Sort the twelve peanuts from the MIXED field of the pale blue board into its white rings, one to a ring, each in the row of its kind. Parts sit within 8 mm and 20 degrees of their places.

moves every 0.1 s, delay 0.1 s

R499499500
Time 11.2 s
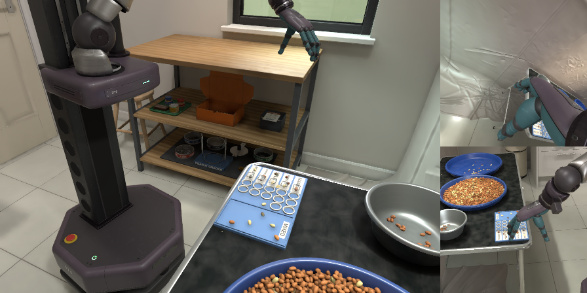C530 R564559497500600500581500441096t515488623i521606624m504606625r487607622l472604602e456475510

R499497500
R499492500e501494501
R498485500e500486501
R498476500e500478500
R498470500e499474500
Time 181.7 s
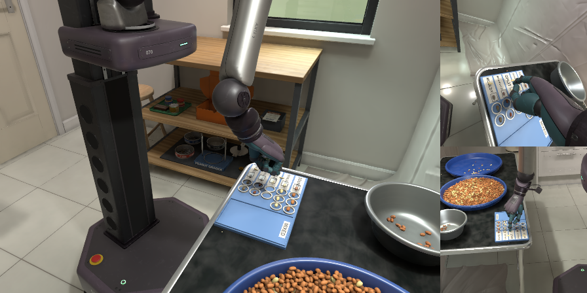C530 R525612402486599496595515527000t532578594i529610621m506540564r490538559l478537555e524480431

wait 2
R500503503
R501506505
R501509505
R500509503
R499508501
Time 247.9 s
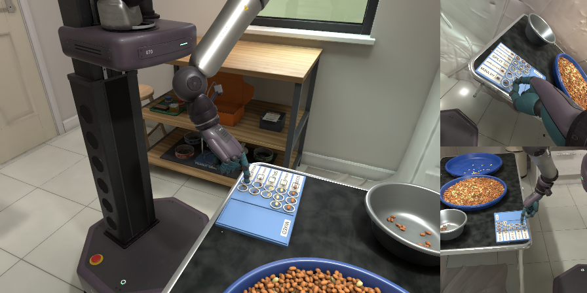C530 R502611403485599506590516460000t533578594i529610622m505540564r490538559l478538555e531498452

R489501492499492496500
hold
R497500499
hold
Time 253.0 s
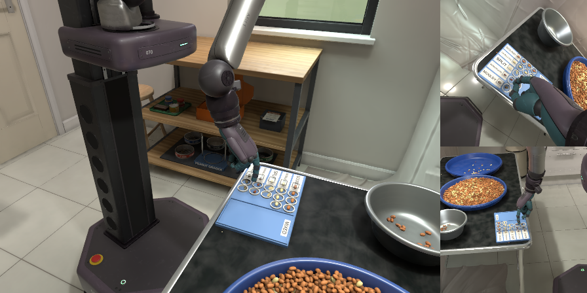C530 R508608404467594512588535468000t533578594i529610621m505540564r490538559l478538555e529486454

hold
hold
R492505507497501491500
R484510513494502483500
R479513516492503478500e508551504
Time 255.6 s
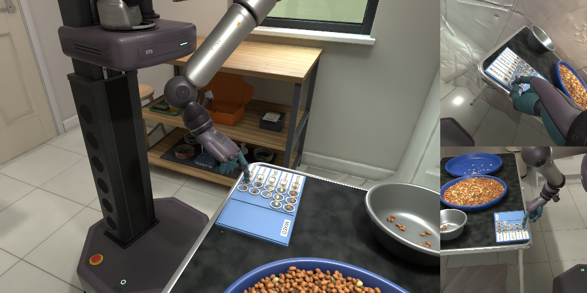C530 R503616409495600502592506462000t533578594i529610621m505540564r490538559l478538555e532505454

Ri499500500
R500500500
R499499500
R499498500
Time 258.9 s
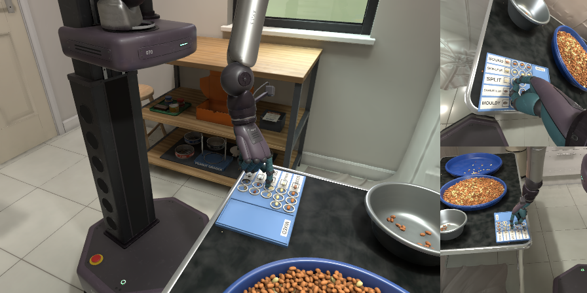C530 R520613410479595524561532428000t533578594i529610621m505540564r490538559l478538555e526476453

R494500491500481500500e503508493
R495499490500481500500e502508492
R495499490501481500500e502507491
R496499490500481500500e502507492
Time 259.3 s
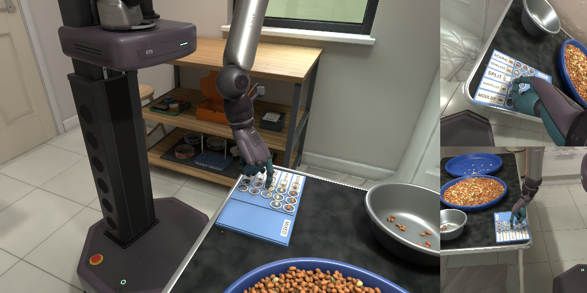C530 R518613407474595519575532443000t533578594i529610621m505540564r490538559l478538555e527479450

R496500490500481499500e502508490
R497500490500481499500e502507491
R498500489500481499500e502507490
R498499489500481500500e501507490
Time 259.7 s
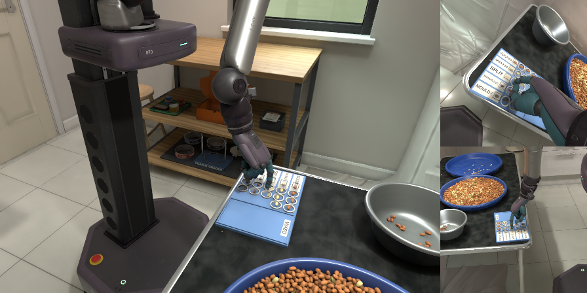C530 R517613403471595512587531463000t533578594i529610621m505540564r490538559l478538555e528482447

R498499489500481500500e501507490
R499499490500482500500e501507492
R499499493500487500500
hold
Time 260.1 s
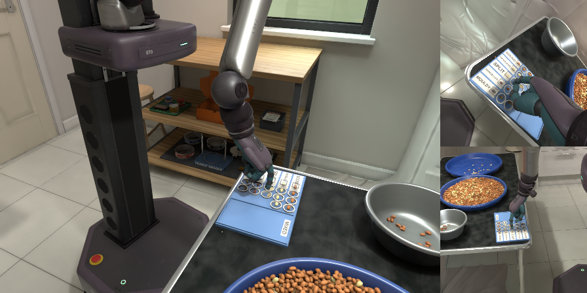C530 R517613399469595506593532481000t533578594i529610621m505540564r490538559l478538555e528484444

hold
R499498500
R498496500
R498494500
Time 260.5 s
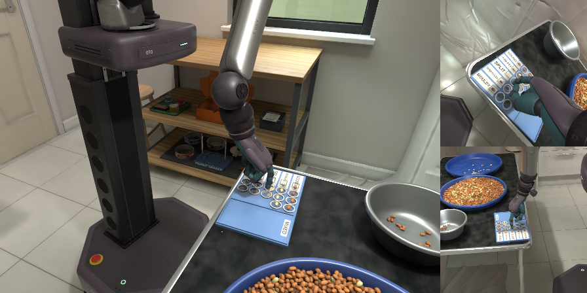C530 R517612399469595505593532483000t533578594i529610621m505540564r490538559l478538555e528483444

R498492500
R498490499
R494489494500503498500
R490488487500507496500
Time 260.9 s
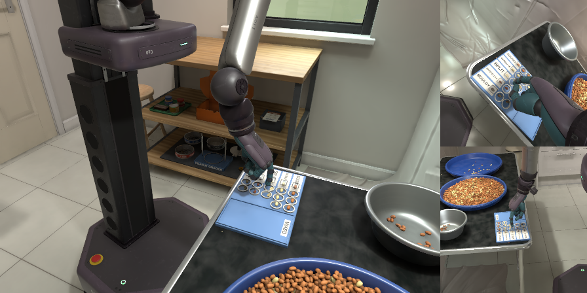C530 R516609399469595505593531483000t533578594i529610621m505540564r490538559l478538555e527481444

R485486478499511493500
R483483472498514492500e496495480
R480481469497516491500e495496478
R481481468497516491500e494496477
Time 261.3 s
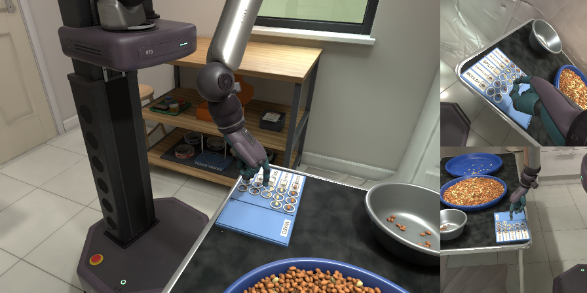C530 R512604391478597507592523469000t533578594i529610621m505540564r490538559l478538555e526479437

R483484473497514492500
R487488479497511494500
R492493487
R496496494
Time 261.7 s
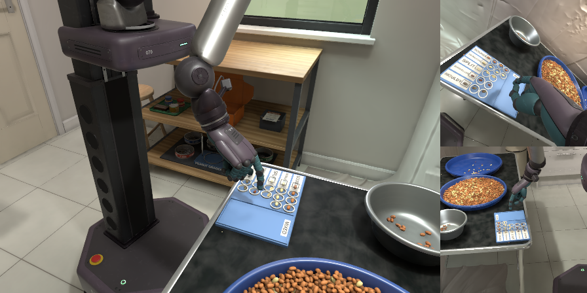C530 R507600383486599507588515456000t533578594i529610621m505540564r490538559l478538555e524478432

hold
hold
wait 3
R497505507500499499500
R494510516499498498500
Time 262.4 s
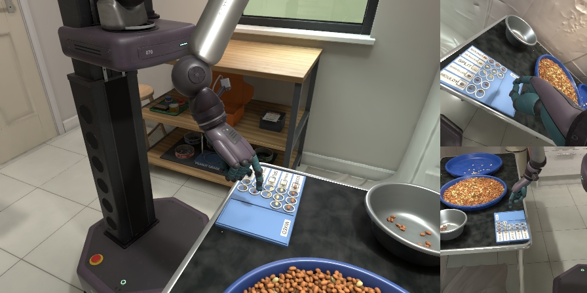C530 R507600383487599506588515455000t533578594i529610621m505540564r490538559l478538555e524478432

R491517526499497497500
R488521532498496496500
R488523536498496495500e512535511
R487524537498495495500
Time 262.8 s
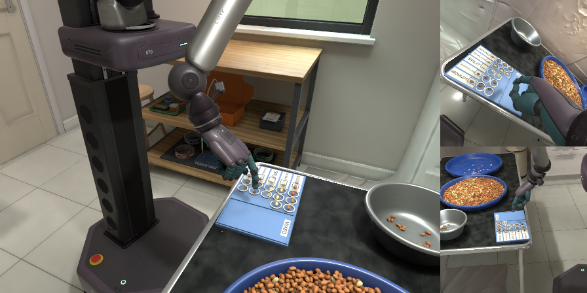C530 R505606391490599505590511458000t533578594i529610621m505540564r490538559l478538555e527486434

R489520532498496496500
R491516524499497497500
R494512514
R497511506
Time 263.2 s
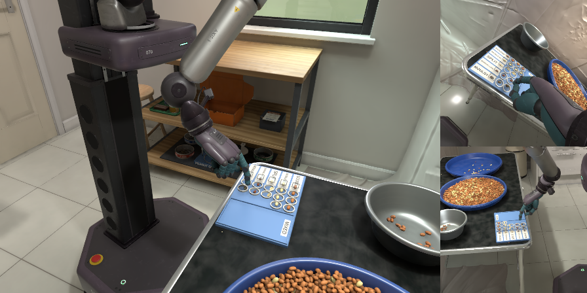C530 R502612400494600502592507462000t533578594i529610621m505540564r490538559l478538555e529494436

R499509502
R499506500
R499504500
hold
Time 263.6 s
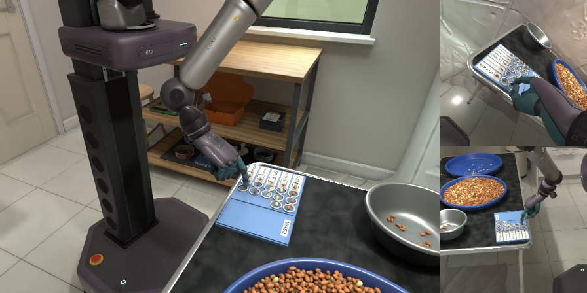C530 R502615402494600502592506462000t533578594i529610621m505540564r490538559l478538555e530497436

R499502500
hold
hold
hold
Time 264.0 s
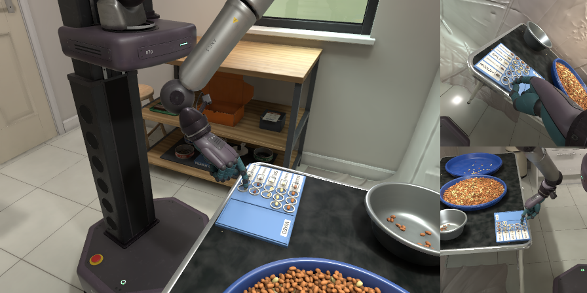C530 R502616402494600502592506462000t533578594i529610621m505540564r490538559l478538555e530498436

Ri499500500
R499499499
R498499498
Ri500499500
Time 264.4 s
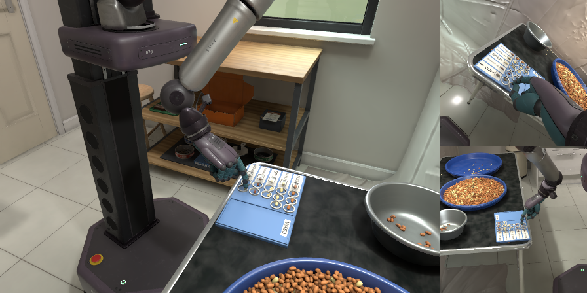C530 R502616402494600502592506462000t533578594i529610621m505540564r490538559l478538555e530498435

R498500498
R499500498
hold
hold
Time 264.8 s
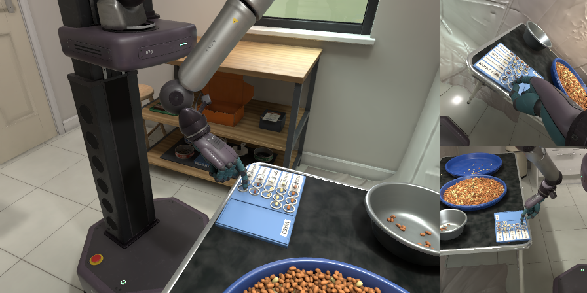C530 R502616401494600502592506462000t533578594i529610621m505540564r490538559l478538555e529498435

R499499499
R499498500i500499501
R499497500
R499495500i500501500
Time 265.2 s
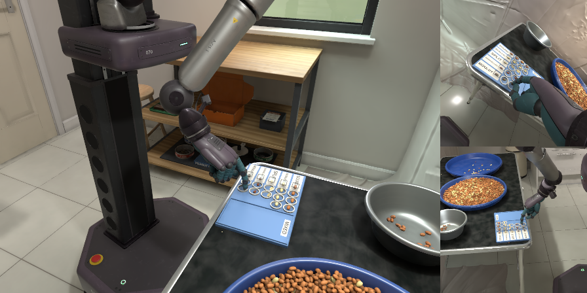C530 R502615401494600502592506462000t533578594i529609621m505540564r490538559l478538555e529498435

R499494500i500501500
R502492500500500501500
R520489501503500508500e497467519
R537486501506500514500e493447526
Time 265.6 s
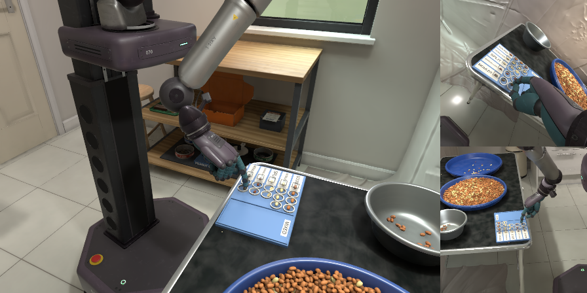C530 R502613401493600503592507462000t533578594i529610622m505540564r490538559l478538555e529493437

R535487500505500514500e491453522
R521491499
hold
hold
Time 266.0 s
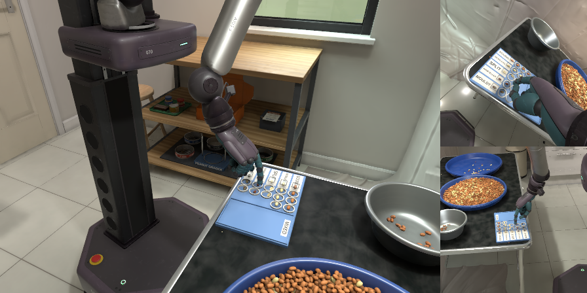C530 R511610402481598508591521463000t533578594i529610622m505540564r490538559l478538555e527482442

hold
hold
hold
R505504501498500492500
R510509502495499486500
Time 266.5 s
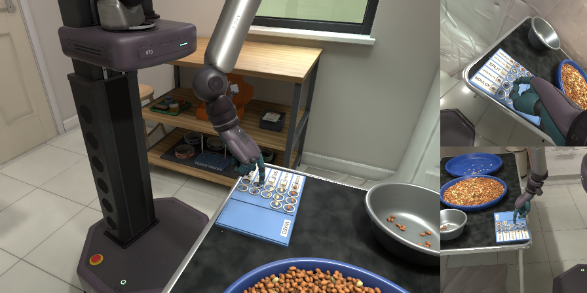C530 R512610401480598508590521463000t533578594i529610622m505540564r490538559l478538555e527482443

R513512502493499482500
R513512502493500482500
R509512501495500487500
R504511500
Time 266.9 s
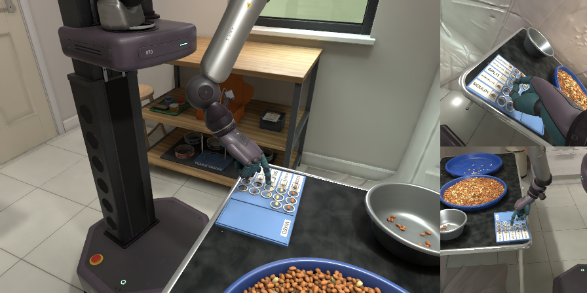C530 R517614402498600501593502463000t533578594i529610622m505540564r490538559l478538555e530493443

R500510500
R499507499
R499505500
hold
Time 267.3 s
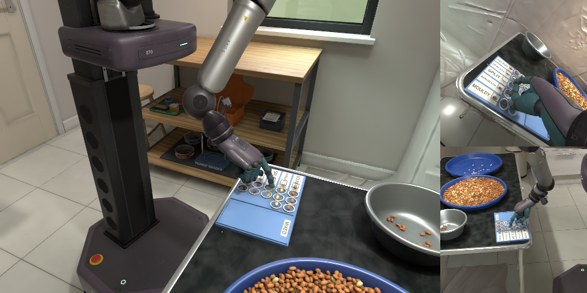C530 R518617402502600499593498463000t533578594i529610622m505540564r490538559l478538555e530497443

R499501500
Ri500501499
hold
hold
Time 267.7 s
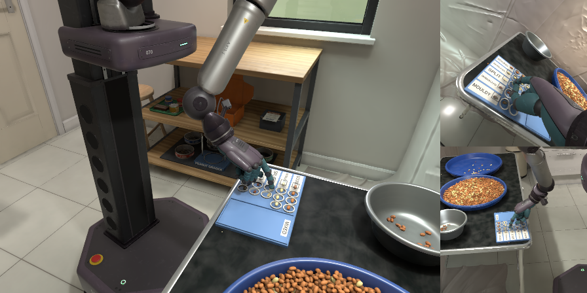C530 R518617402502600499593498463000t533578594i529611621m505540564r490538559l478538555e530497442

R499500500i500499500
hold
hold
hold
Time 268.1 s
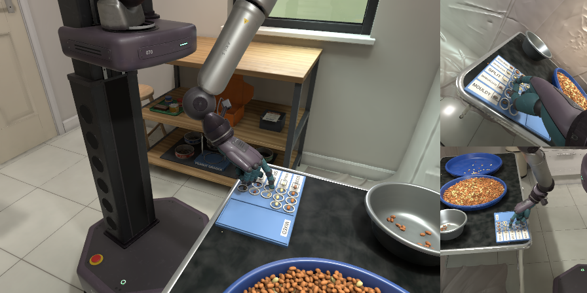C530 R518618402502600499593498463000t533578594i529610621m505540564r490538559l478538555e530497442

Ri500499501
hold
hold
R499500500
